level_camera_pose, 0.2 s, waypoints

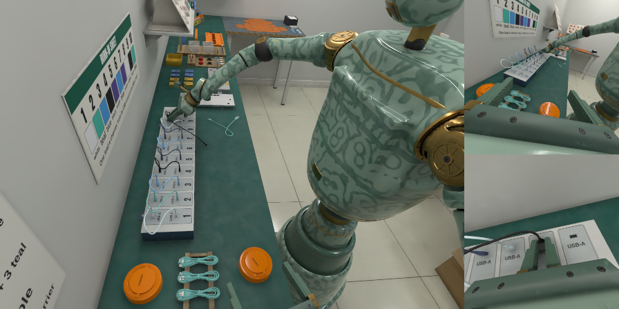R -221 651 955, -72 69 -7, -10 0 99, 14. L 96 490 199, -36 21 91, 93 1 37, 110. Base. Camera 717, 6 66 75, 100 -9 0
R445663489428569493490500599014 L524623300464521591593501537110 B500500500

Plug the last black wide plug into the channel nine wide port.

R445663489429570492490501599029
